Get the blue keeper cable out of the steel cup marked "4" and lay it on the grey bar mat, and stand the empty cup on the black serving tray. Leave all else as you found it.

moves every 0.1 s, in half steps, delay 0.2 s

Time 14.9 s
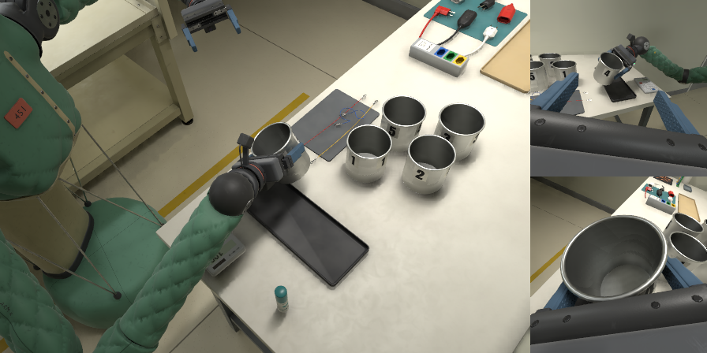C554 R491703407544541580589467468101e379733287 L455674480535507407407512466110e357699626

R485542447513514533500
R490544465505506514500
R494540484
R497530494
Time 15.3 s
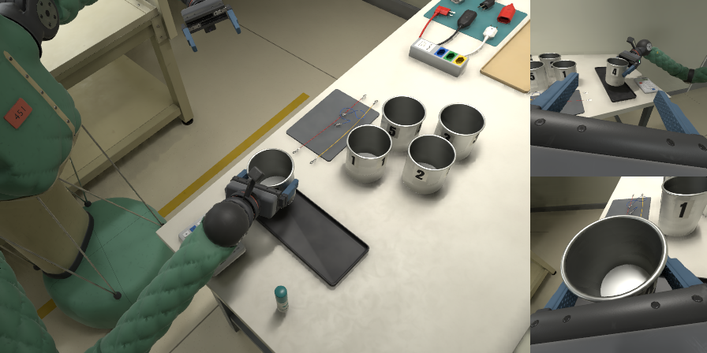C554 R487711395541544580589499455101e370734282 L455674480535507407407512466110e357699626

R498518500
R498510500
hold
hold
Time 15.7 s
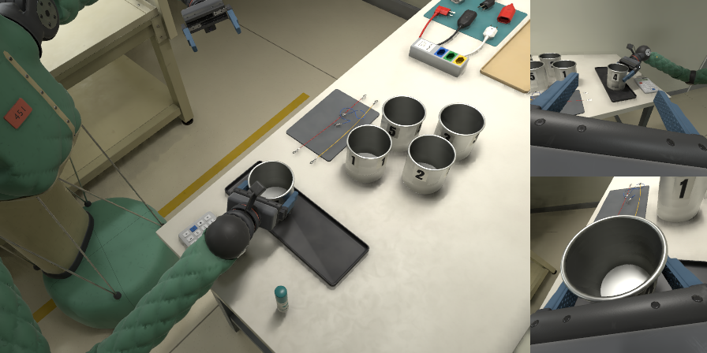C554 R487717394541544580589499455101e368735282 L455674480535507407407512466110e357699625

R498496498
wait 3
R498498498500500500510
hold
hold
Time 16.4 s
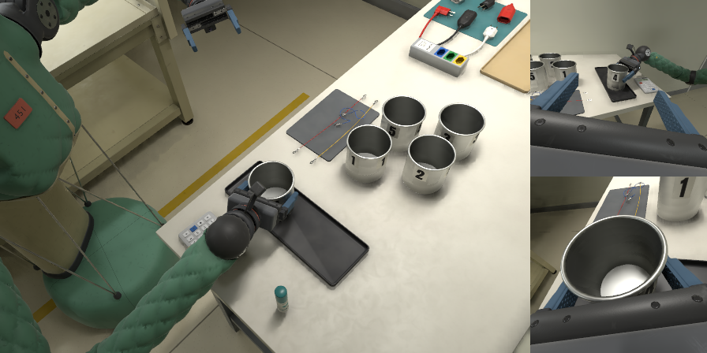C554 R487717394541544580589499455101e368735282 L455674480535507407407512466110e357699626

hold
R495494494
R490490483
R482480466
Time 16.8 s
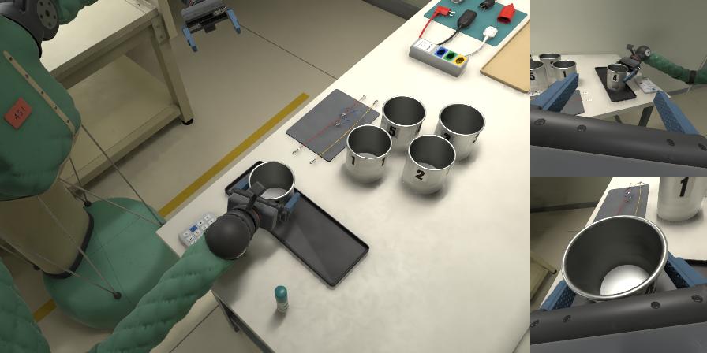C554 R487717394541544580589500455110e368735282 L455674480535507407407512466110e357699625

R470464447
R465444431
R463430429
R465416433500500500500
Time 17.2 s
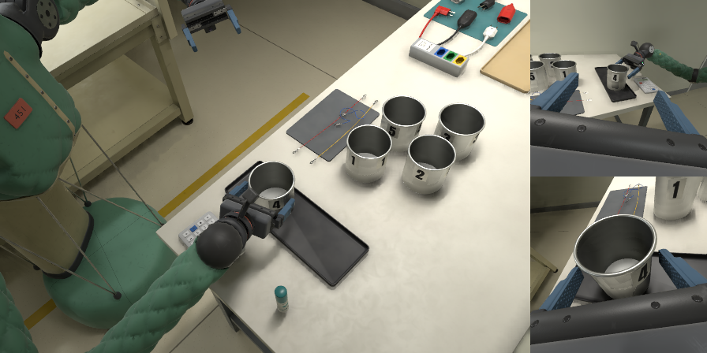C554 R482710384541544580589500455110e361730275 L455674480535507407407512466110e357699625

R470410445
R475402452
R480400464
R485410471
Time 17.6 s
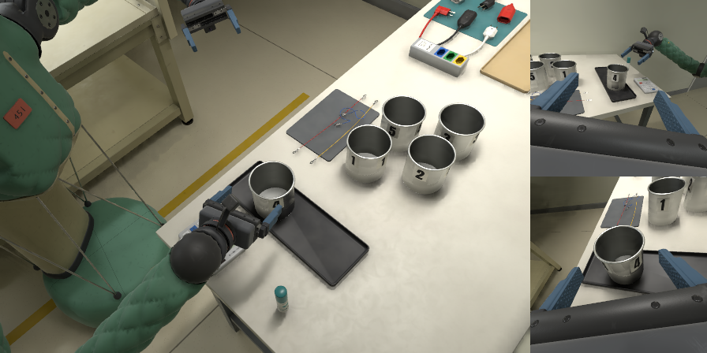C554 R476693372541544580589500454110e357719266 L455674480535507407407512466110e357699625

R490436483
R493458489
hold
hold
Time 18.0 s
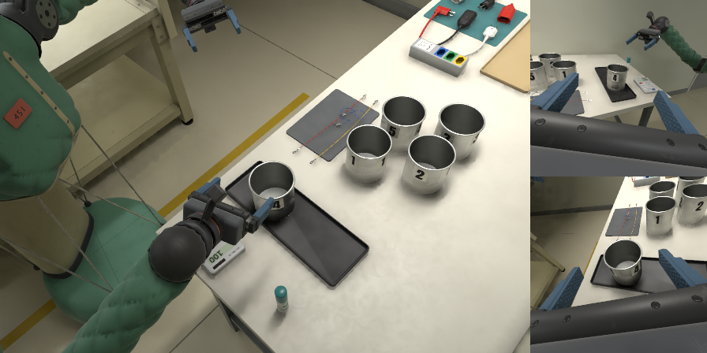C554 R474678368541544580589500454110e358713263 L455674480535507407407512466110e357699625

R498498500
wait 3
R498500500
hold
R498498500
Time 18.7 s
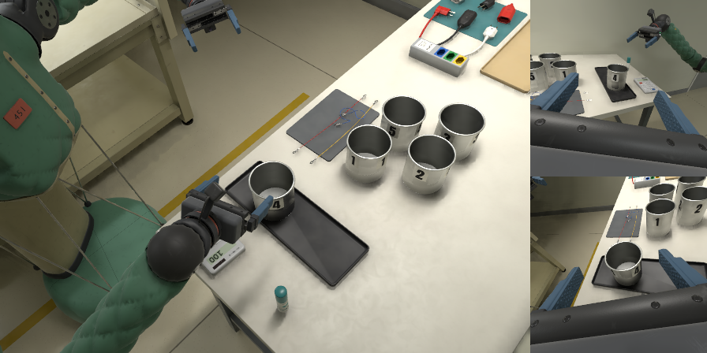C554 R474678368541544580589500455110e358713263 L455674480535507407407512466110e357699625

hold
hold
hold
hold
